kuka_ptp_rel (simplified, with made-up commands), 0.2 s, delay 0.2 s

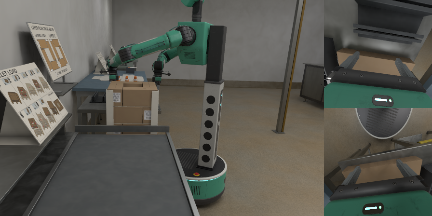R joints 62 13 -103 114 57 -85 80, 337 35 851, 0 0 -100, -44 90 0, 110. L joints 67 32 -87 76 73 -76 -108, 658 200 855, -1 0 -100, 43 -90 0, 110. Torso joints 734. Base. Camera -459 1993 1267, 34 -90 -26, -93 -37 4

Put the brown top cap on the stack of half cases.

L: PTP_REL {A1 0.00, A2 -0.03, A3 0.00, A4 -0.05, A5 0.01, A6 0.00, A7 -0.02}
